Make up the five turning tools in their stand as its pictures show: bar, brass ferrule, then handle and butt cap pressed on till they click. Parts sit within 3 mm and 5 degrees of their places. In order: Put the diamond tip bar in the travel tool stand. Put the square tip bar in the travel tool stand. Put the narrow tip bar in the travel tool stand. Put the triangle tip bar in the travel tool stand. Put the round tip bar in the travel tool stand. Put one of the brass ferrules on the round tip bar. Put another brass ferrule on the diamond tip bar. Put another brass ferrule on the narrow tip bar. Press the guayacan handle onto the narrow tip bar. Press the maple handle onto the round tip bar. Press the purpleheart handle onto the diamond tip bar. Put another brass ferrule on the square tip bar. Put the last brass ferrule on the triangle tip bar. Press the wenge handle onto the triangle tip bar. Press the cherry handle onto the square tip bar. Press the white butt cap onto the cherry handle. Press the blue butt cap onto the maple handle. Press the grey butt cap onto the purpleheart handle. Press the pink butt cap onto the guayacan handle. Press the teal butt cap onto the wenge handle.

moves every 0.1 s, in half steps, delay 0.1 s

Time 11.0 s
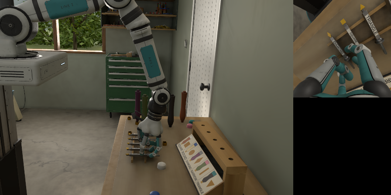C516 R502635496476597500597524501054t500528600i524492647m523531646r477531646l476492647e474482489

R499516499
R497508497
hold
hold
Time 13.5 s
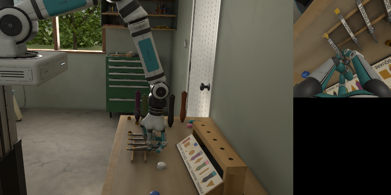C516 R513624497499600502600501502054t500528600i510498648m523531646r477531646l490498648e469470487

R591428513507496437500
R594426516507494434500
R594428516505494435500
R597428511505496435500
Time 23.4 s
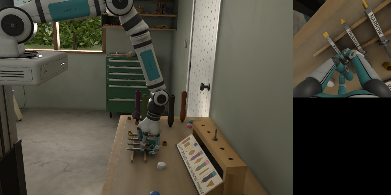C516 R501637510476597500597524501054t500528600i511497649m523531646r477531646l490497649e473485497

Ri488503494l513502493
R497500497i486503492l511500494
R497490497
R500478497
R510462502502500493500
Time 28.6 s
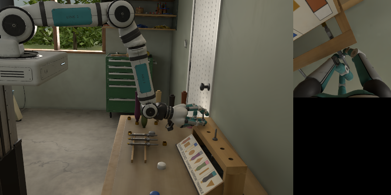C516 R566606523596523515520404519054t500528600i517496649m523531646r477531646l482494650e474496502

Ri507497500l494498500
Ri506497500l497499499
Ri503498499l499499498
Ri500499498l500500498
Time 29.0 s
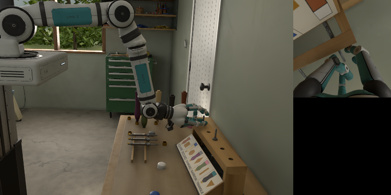C516 R566606523596523515520404519054t500528600i523493649m523531646r477531646l477492649e474496502

Rl500500498
hold
hold
hold
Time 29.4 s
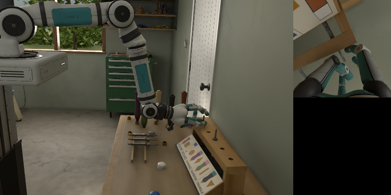C516 R566606523596523515520404519054t500528600i523493647m523531646r477531646l477492647e474496502

hold
hold
hold
R496488498
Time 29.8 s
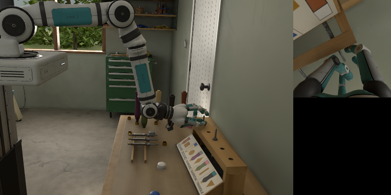C516 R566606523596523515520404519054t500528600i523493647m523531646r477531646l477492647e474496502

R492478500501500504500
R480476502502500514500
R466478504503498527500
R450484508504498540500
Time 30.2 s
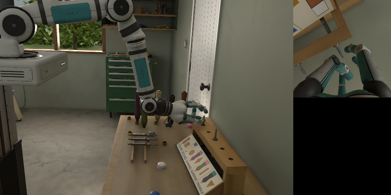C516 R562602523593532516530406518054t500528600i523493647m523531646r477531646l477492647e471486502

R436490510507500551500
R427506513506502557500
R426518514505502555500
R426526514505504555500
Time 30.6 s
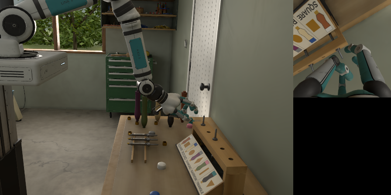C516 R547604526575564517563423514054t500528600i523493647m523531646r477531646l477492647e465469502

R426528514502506555500
R426528514501506557500
R427528516501506554500
R427530516498506554500
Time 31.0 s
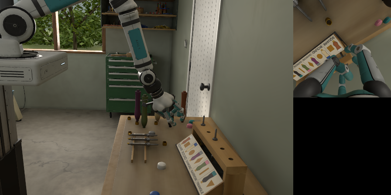C516 R531611530544588515588454509054t500528600i523493647m523531646r477531646l477492647e462464503

R427530516495506554500
R429530514492506553500
R429530514491508552500
R429532514488508552500
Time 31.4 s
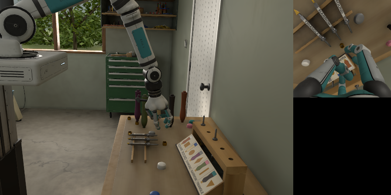C516 R514619533508599509599491506054t500528600i523493647m523531646r477531646l477492647e463468506

R433530513488506549500
R444524511490504539500
R459520508490502528500
R474518505494500517500
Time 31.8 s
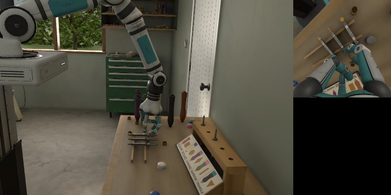C516 R502624535479598501598521502054t500528600i523493647m523531646r477531646l477492647e465477510

R487518501
R494512497
hold
hold
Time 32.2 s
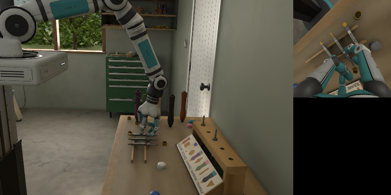C516 R500627536476597500597524502054t500528600i523493647m523531646r477531646l477492647e466480511

hold
R500508497500502500500
R501522499
R500532497
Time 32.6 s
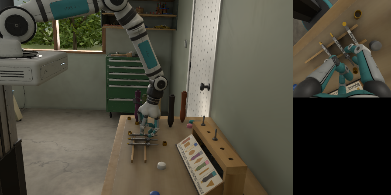C516 R501630536476597500597524501054t500528600i523493647m523531646r477531646l477492647e467483511

R499534499
R499530499500500500500
R499524499
R497514497
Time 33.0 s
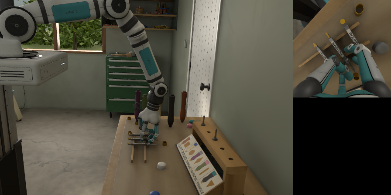C516 R501636536476597499597524501054t500528600i523493647m523531646r477531646l477492647e468489512

R497506497
R497502497
R499500499
hold
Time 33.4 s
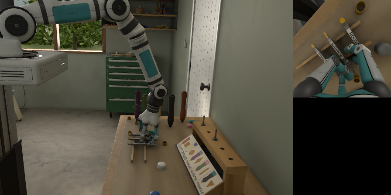C516 R501638536476597500597524501054t500528600i523493647m523531646r477531646l477492647e468490512

hold
Ri493502500l507502500
hold
Ri493502500l507502500
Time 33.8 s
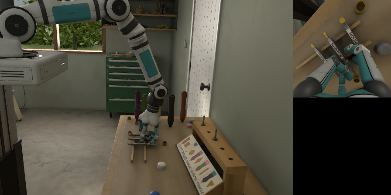C516 R501638536476597500597524501054t500528600i519494647m523531646r477531646l481494647e468490512

Ri493502500l507502500
Ri493502499l507502499
Ri493502499l507503499
Ri494502499l506502499
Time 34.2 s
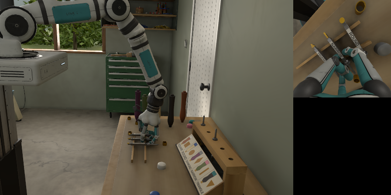C516 R501638536476597500597524501054t500528600i512496647m523531646r477531646l488496647e468490512

Ri494502499l507503499
Ri493503499l507502499
Rl507502498
Ri490502496l511502496
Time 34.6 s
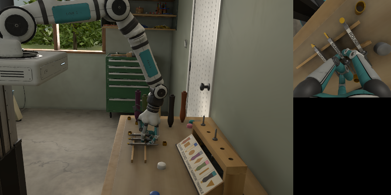C516 R501637536476597500597524501054t500528600i511497649m523531646r477531646l489497649e468489512

Ri487502493l513502493
R497498497i488501493
R497488497
R499476496
R509462486503502494500
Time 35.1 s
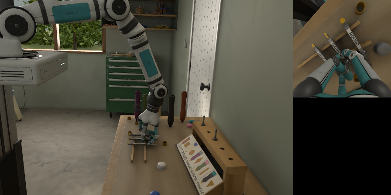C516 R501636536476597500597524501054t500528600i511498649m523531646r477531646l490498649e468487512

R524452473506504486500
R544446451507508475500
R561442433508510465500
R571440421509510456500
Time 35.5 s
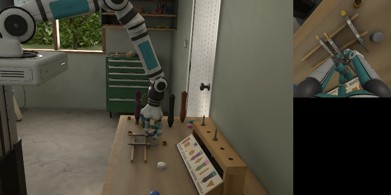C516 R509626528490599504599511497054t500528600i511498649m523531646r477531646l490498649e467474503

R575438417508510449500
R577438415505510446500
R578438417502510446500
R578438417498508445500
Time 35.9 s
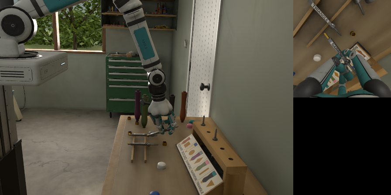C516 R526613511526596509596475490054t500528600i511498649m523531646r477531646l490498649e464462492

R578440417497508443500
R577442412492508445500
R578440414491508443500
R580440415488508443500
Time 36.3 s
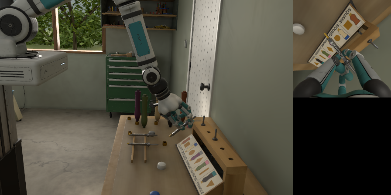C516 R545600493562578503578438486054t500528600i511498649m523531646r477531646l490498649e464459483

R580444418485508443500
R581452420482510443500
R578466422482510446500
R563486433485508454500
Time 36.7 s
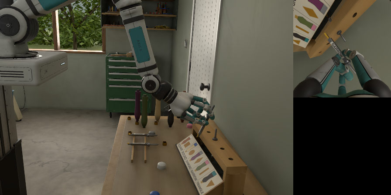C516 R563588475588546492546411491054t500528600i511498649m523531646r477531646l490498649e469467477

R547504451489506464500
R527516473492504477500
R509522489496502490500
R500514497499502496500
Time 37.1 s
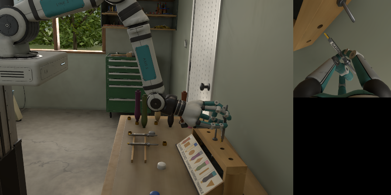C516 R572589466596525486525403496054t500528600i511498649m523531646r477531646l490498649e474479475

hold
hold
hold
hold
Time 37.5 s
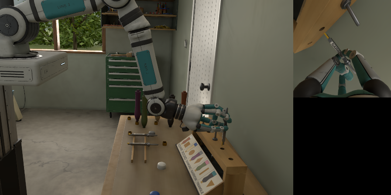C516 R572590466596524485524403496054t500528600i511498649m523531646r477531646l490498649e475480475

hold
hold
R497502497503500500500
R496508496504500499500
R496514496
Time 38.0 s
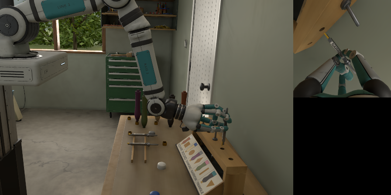C516 R572591466596524485524403495054t500528600i511498649m523531646r477531646l490498649e475481475

R497518497
R499522499
R499528499
R497534497
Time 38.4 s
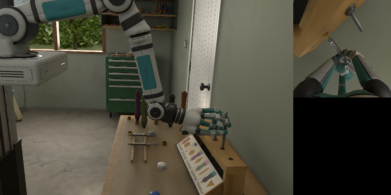C516 R572596466596524485523403495054t500528600i511498649m523531646r477531646l490498649e476486475

R497538497
R496540498
R497534500
R497524500
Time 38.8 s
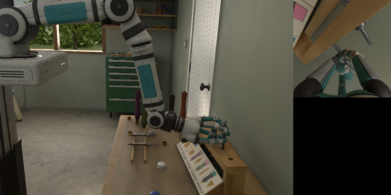C516 R572604466596524485523403495054t500528600i511498649m523531646r477531646l490498649e478494475

R499514499
R497506497
hold
hold
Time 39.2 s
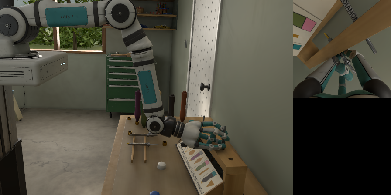C516 R572608466596524485523403495054t500528600i511498649m523531646r477531646l490498649e478496474

R499498499
Ri507498501l493498501
hold
Ri507498501l493498501
Ri507498500l493498500
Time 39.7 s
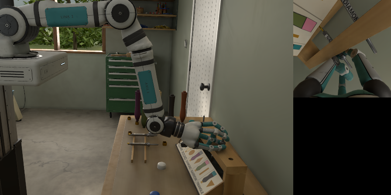C516 R572608466596524485523403495054t500528600i517495650m523531646r477531646l484495650e478496474

Ri507498500l493498500
Ri507497500l493498500
Ri504498499l495498499
Ri501499498
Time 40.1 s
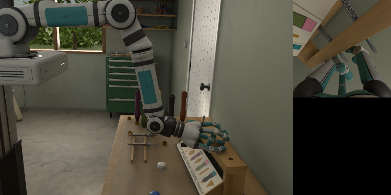C516 R572608466596524485523403495054t500528600i524493649m523531646r477531646l477493649e478496474

Rl500499498
hold
Ri500500499
hold
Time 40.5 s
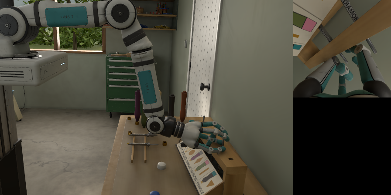C516 R572608466596524485523403495054t500528600i523493647m523531646r477531646l477493647e478496474

hold
hold
R496488501501500501500
R493480504503498506500
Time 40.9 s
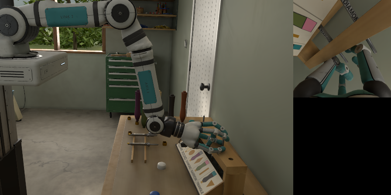C516 R572607466596525485524403494054t500528600i523493647m523531646r477531646l477493647e478495475

R480474513505498514500
R462478527507496526500
R443482544511494539500
R429490555512492549500
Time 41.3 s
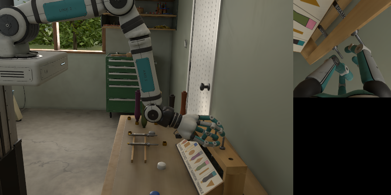C516 R565603472590542490541409490054t500528600i523493647m523531646r477531646l477493647e475481477

R420504561514492553500
R418516562514492553500
R420524563512492554500
R421526565509492554500
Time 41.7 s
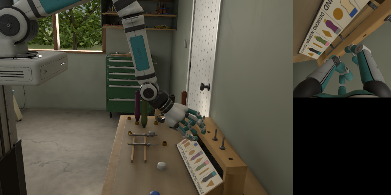C516 R547607486568573500573433486054t500528600i523493647m523531646r477531646l477493647e468466482

R421526565508492553500
R420528566508492553500
R420530563505492553500
R421530565502492552500
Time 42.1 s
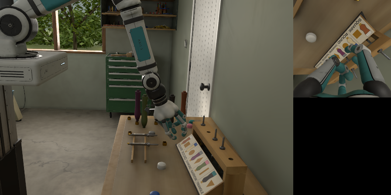C516 R529614500536593506593465489054t500528600i523493647m523531646r477531646l477493647e465463488

R422528566499490552500
R422528569497490552500
R423530564495490551500
R425530561494488549500
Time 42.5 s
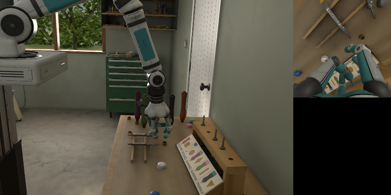C516 R512621514499600505600502496054t500528600i523493647m523531646r477531646l477493647e466468497

R439524551494490541500
R453520538495492530500
R472520520498496515500
R487520507500498506500
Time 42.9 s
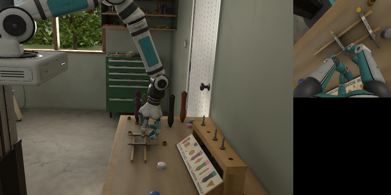C516 R501626523476597500597524501054t500528600i523493647m523531646r477531646l477493647e468477504

R496512498
hold
R499498499500500500500
hold
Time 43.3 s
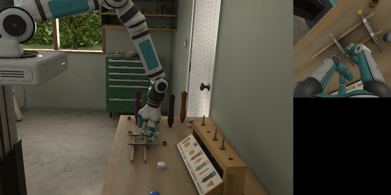C516 R501627523475597500597525501054t500528600i523493647m523531646r477531646l477493647e468478504

hold
hold
R500510497
R499522496500500497500
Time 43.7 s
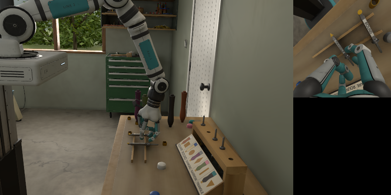C516 R501628523475597500597525501054t500528600i523493647m523531646r477531646l477493647e468479504

R499532496
R499534499
R499532499
R499524499
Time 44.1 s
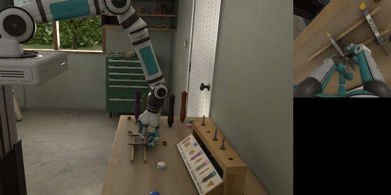C516 R501635523476597500597524501054t500528600i523493647m523531646r477531646l477493647e470485505

R497514497
R497508497
hold
hold
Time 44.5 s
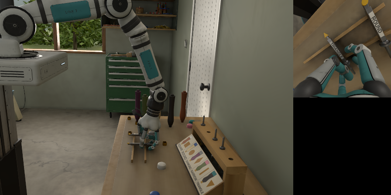C516 R501638523476597500597524501054t500528600i523493647m523531646r477531646l477493647e471487505

hold
hold
Ri493502500l507502500
hold
Ri493502500l507502500
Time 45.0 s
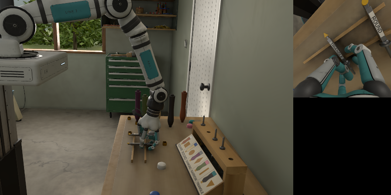C516 R501638523476597500597524501054t500528600i521494647m523531646r477531646l480493647e471487505

Ri493502500l507502500
Ri493502499l507502499
Ri493502499l507503499
Ri494502499l506502499
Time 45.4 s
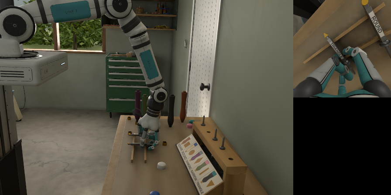C516 R501638523476597500597524501054t500528600i513496647m523531646r477531646l488496647e471487505

Ri493502499l506502499
Ri493502499l507502498
Ri493501499l509503497
Ri490501497l511503496
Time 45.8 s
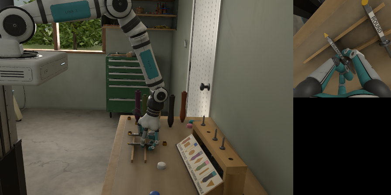C516 R501638523476597500597524501054t500528600i511497649m523531646r477531646l489497649e471487505

Ri488501494l513503493
R499498499
R499490499
R499478496
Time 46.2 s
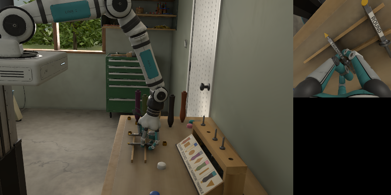C516 R501637523476597500597524501054t500528600i510498649m523531646r477531646l490498649e471486505

R508464488502502496500
R518454475503504489500
R536450456504506477500
R552450438504508469500
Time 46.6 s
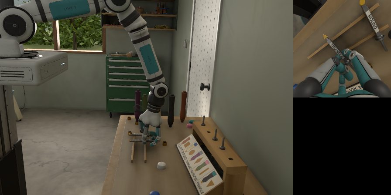C516 R504630519482598502598518500054t500528600i511498649m523531646r477531646l490498649e469477500

R564448425506510462500
R570444419506510456500
R571442418503508453500
R572442419501508450500
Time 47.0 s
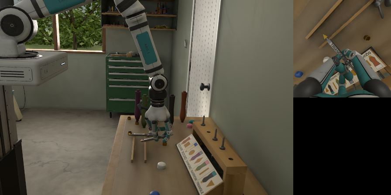C516 R520619504512599506599489493054t500528600i511498649m523531646r477531646l490499649e466465488

R574444418498508450500
R573444416498508450500
R573446414496508452500
R573446414493508452500
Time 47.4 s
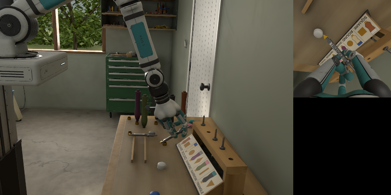C516 R537607487546589503588455488054t500528600i511498649m523531646r477531646l490498649e464459479

R573446416492506450500
R574446418491506449500
R574446418488506449500
R574448418488508449500
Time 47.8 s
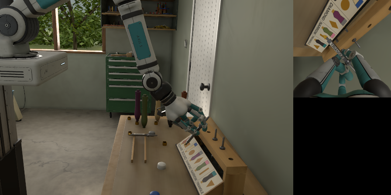C516 R554595469575566496566426488054t500528600i511498649m523531646r477531646l490498649e466461471

R571460421486506450500
R569474425486506453500
R558494439487506460500
R541510456491504470500
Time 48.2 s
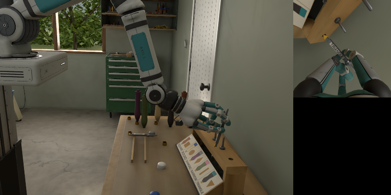C516 R570587452592536487536407493054t500528600i511498649m523531646r477531646l490498648e471473464

R521518475495502480500
R506518489
R500512497
hold
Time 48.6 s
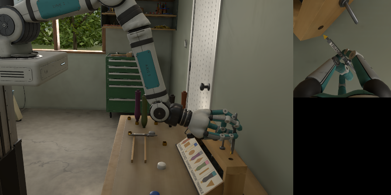C516 R575590447596525485524403496054t500528600i511497649m523531646r477531646l490498648e474481462

hold
R497498500
hold
hold
